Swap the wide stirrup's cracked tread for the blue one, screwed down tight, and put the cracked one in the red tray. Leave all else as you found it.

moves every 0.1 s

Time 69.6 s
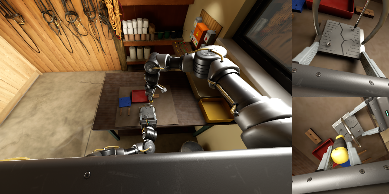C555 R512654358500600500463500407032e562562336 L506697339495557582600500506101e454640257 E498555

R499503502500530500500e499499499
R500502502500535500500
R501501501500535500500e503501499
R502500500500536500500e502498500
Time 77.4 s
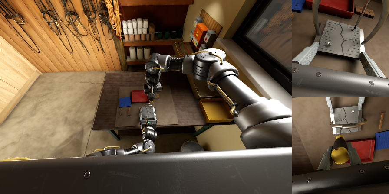C555 R513656359500600500401500484032e563565336 L506697339495557582600500506101e455640257 E498555

R500506499
R500507499500495501500
R499508499500475501500
R497508499500453500500e495492501
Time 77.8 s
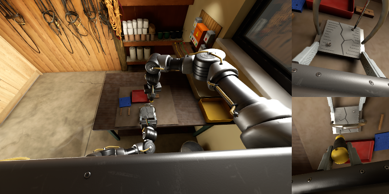C555 R513656360500600500404500471032e563565337 L506697339495557582600500506101e455640258 E498555

R497508498500442500500e493489502
R498508497499439500500e495489501
R499508496499438500500e495493501
R500508496499438500500
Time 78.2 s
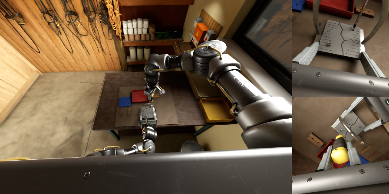C555 R511655359500600501460501408032e561558337 L506697339495557582600500506101e455640258 E498555

R501508496499439499500
R501508495499439499500
R502507496499440499500
R503507496499440499500e490486501
